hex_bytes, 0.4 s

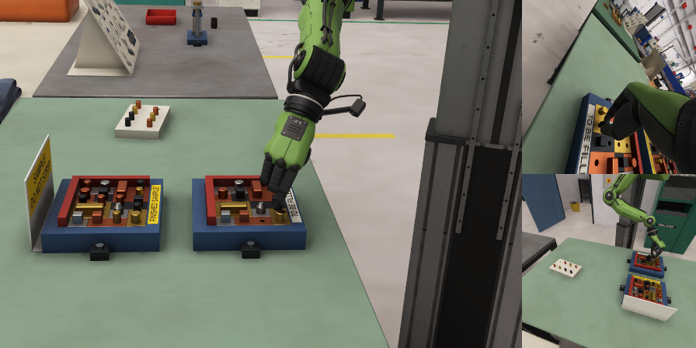R 48 499 1069, -23 97 7, -27 0 -96, 1, tips 16 34 124, 17 56 126, 6 45 63, -10 43 56. Base. Camera 558, 1 39 92, 100 -4 0

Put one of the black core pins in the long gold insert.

8167F9838800800800EC17E87568127F2894814800800800800800800800800800
